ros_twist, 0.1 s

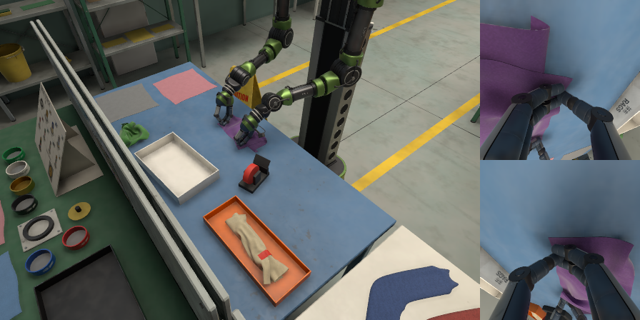R 540 -101 14, 35 23 -91, -94 12 -33, 0, tips 0 -2 142, 12 -4 143, -12 1 145. L 563 67 18, 36 -23 -91, 93 12 33, 0, tips 0 4 143, 12 -2 144, -12 -3 145. Base. Camera 1140 888 944, -40 -57 -72, -80 60 -3

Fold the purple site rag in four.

right_twist: {linear: {x: 0.000, y: 0.000, z: 0.000}, angular: {x: 0.00, y: 0.00, z: 0.00}}
right_gripper: {position: 0.000}
right_thumb: {thumb_x: 0.000, thumb_y: 0.000, thumb_z: 0.000}
right_index: {index_x: 0.000, index_y: 0.000, index_z: 0.000}
right_middle: {middle_x: 0.000, middle_y: 0.000, middle_z: 0.000}
left_twist: {linear: {x: -0.001, y: -0.001, z: -0.009}, angular: {x: 0.00, y: 0.00, z: 0.00}}
left_gripper: {position: 0.000}
left_thumb: {thumb_x: 0.000, thumb_y: -0.042, thumb_z: -0.022}
left_index: {index_x: 0.000, index_y: 0.028, index_z: -0.026}
left_middle: {middle_x: 0.000, middle_y: 0.023, middle_z: -0.021}
cmd_vel: {linear: {x: 0.000, y: 0.000}, angular: {z: 0.00}}
